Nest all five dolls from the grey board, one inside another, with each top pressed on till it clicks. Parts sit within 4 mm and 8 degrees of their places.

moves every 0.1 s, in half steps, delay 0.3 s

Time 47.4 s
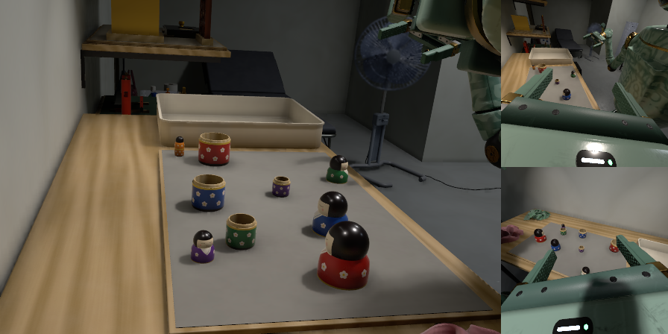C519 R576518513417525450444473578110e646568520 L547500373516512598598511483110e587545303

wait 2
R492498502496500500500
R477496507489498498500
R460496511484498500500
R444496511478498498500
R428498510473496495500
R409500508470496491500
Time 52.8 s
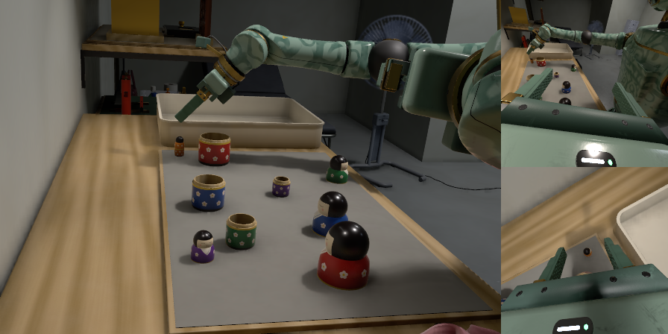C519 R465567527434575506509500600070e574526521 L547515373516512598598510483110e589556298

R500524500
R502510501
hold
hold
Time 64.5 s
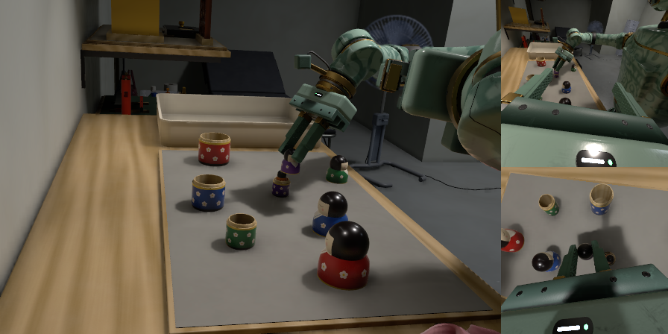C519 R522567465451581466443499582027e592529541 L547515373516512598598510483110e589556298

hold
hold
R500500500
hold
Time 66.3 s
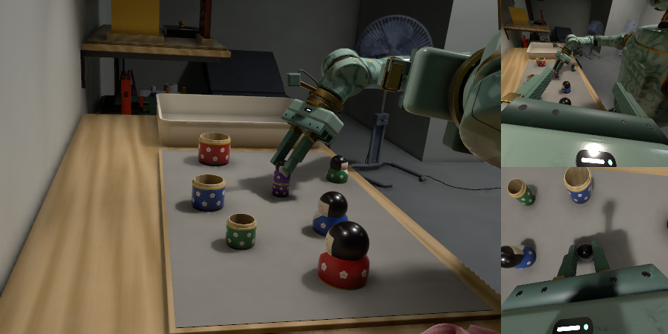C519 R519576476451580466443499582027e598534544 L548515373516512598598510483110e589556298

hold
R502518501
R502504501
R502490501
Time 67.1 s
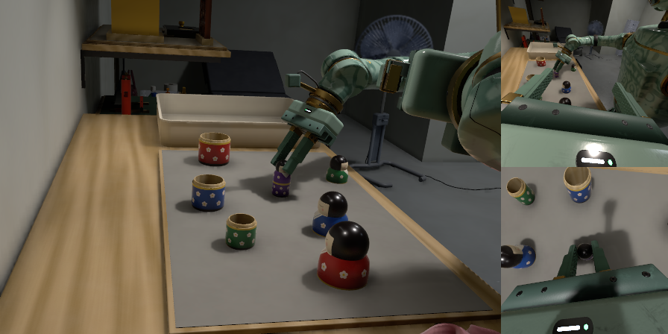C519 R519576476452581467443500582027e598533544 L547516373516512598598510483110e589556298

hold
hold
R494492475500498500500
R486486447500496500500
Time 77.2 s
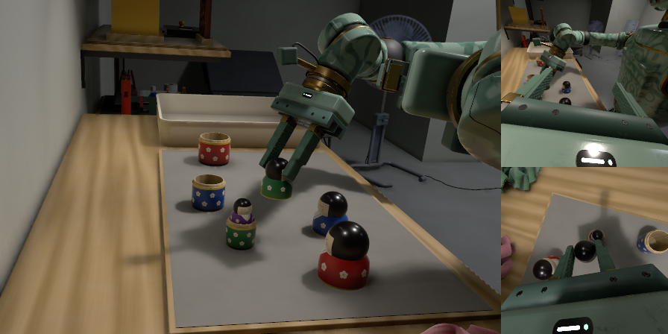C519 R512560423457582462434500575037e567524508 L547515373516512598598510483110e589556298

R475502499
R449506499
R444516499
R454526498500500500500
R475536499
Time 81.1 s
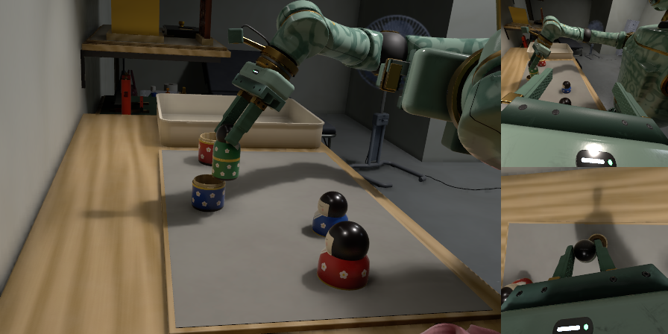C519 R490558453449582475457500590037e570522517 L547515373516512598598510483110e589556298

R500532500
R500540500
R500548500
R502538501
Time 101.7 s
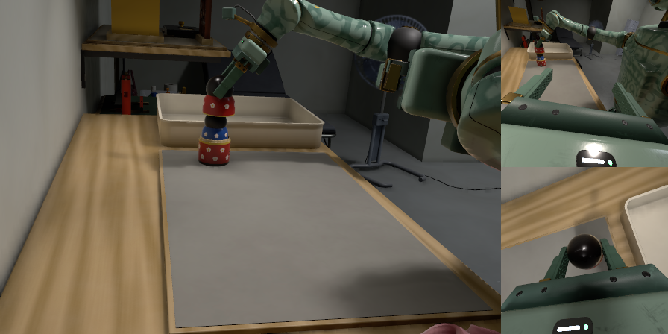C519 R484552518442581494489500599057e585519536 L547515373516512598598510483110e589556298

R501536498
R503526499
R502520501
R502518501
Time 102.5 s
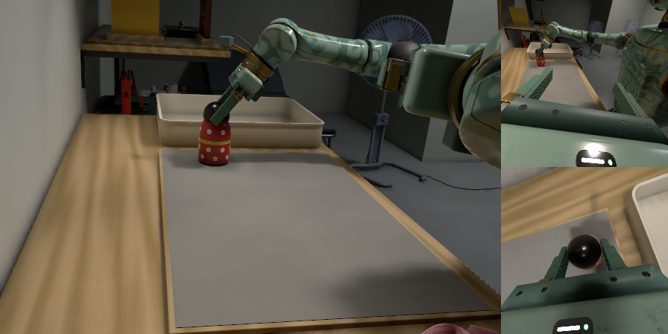C519 R483566519441580494489499599057e586527536 L547515373516512598598510483110e589556298

R502526501
hold
R502522501
R502508501
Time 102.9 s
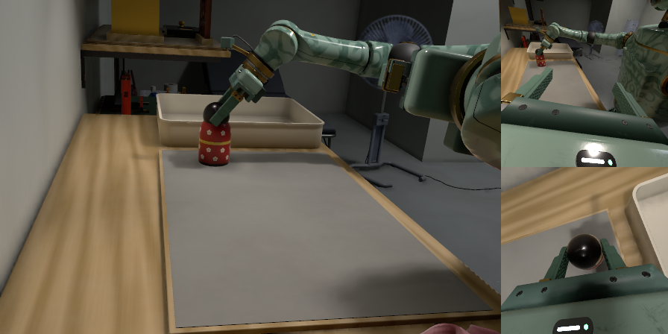C519 R483566519440580493489500599057e586528536 L548515373516512598598510483110e589556298

R502492501
R503478499
R503466499
R503472499
hold
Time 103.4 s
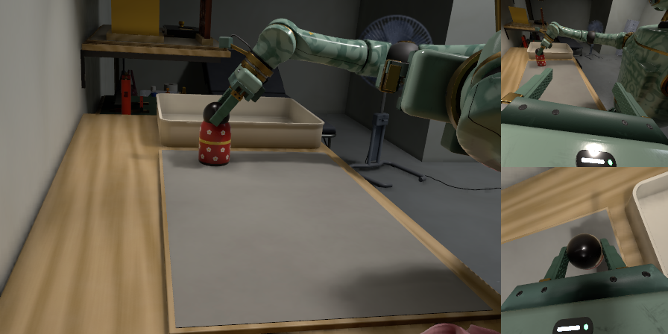C519 R483566519442581493489500599057e586527536 L547516373516512598598510483110e589556298

hold
hold
hold
R503510499
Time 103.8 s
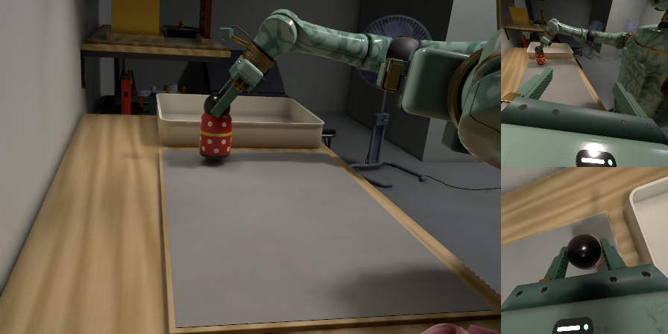C519 R483562519442581493489500599057e585525536 L547515373516512598598510483110e589556298

R502522501
R502522501
R500512500500500500532
R501504498
hold
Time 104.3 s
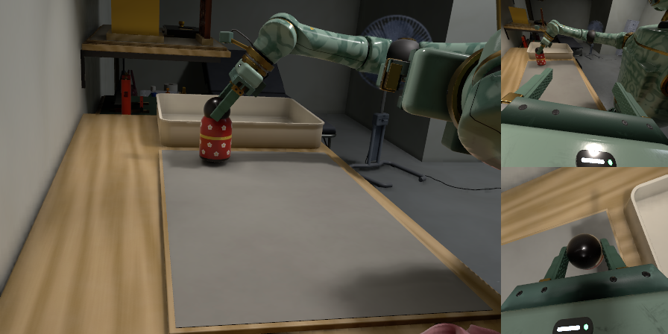C519 R483565519442581493489500599057e586526536 L547515373516512598598510483110e589556298

hold
hold
hold
R526484504
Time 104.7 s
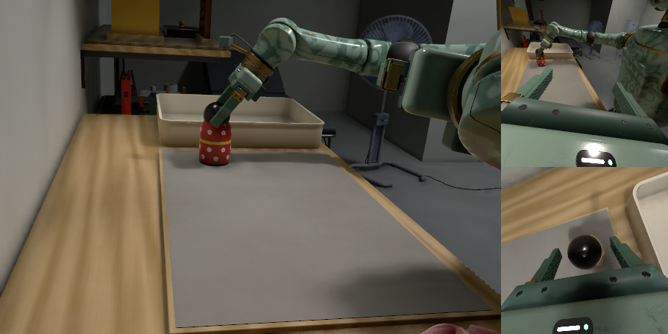C519 R483566519442581493489500599089e586527536 L547515373516512598598510483110e589556298

R552468506
R578452510
R593448510
R600448512
R599452511
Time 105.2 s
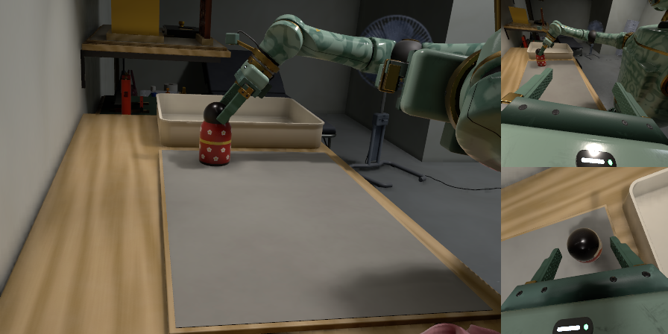C519 R488563520442581494489500599089e590526540 L547515373516512598598510483110e589556298

R581462509
R558472505
R529486502
hold
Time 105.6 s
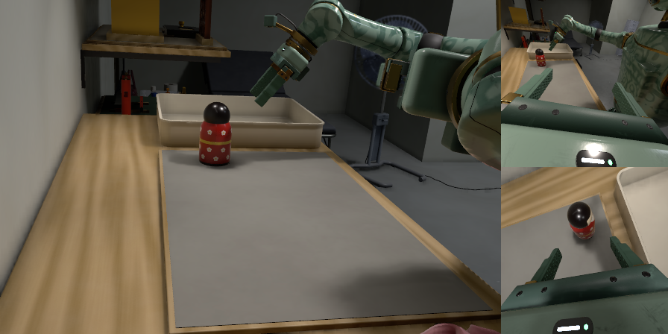C519 R507553522441581494489500599089e606522550 L547515373516512598598510483110e589556298

R502498501
hold
R503498499502500501500
hold
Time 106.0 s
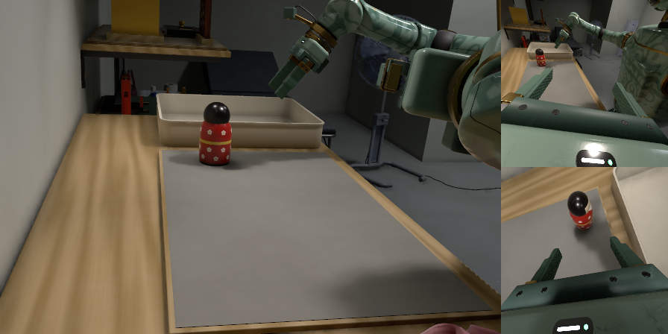C519 R515549523442581493489500599089e612520553 L547515373516512598598510483110e589556298

R500500500
R500500500
hold
hold
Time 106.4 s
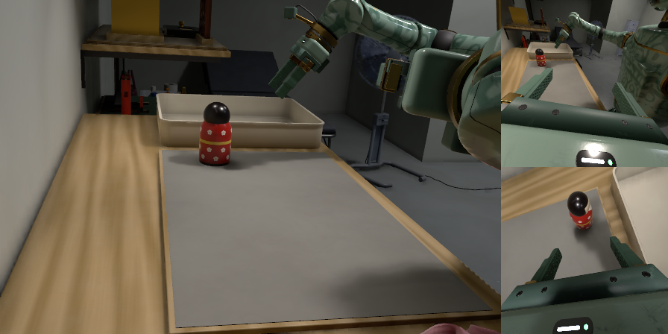C519 R515549523442581494489500599089e613520553 L547515373516512598598510483110e589556298

hold
hold
hold
hold
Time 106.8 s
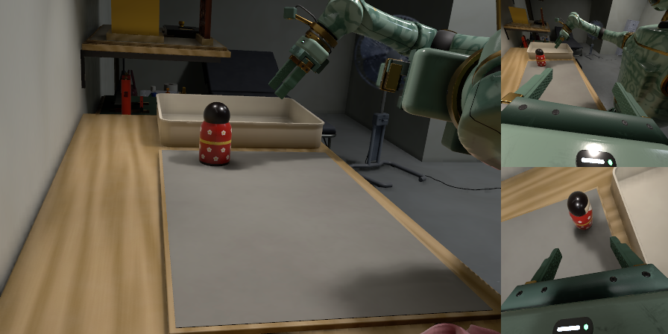C519 R515549523442581494489500599089e612520553 L547515373516512598598510483110e589556298

hold
hold
hold
hold
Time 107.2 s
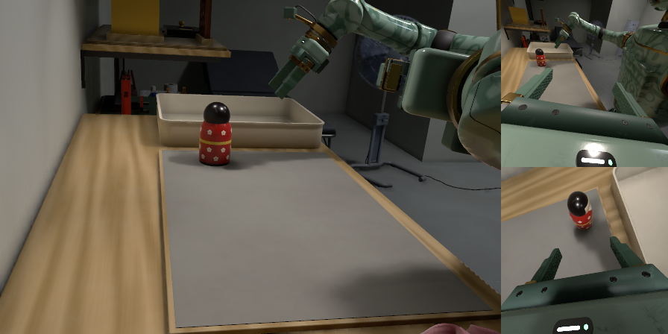C519 R515549523442581494489500599089e612520553 L547515373516512598598510483110e589556298

done
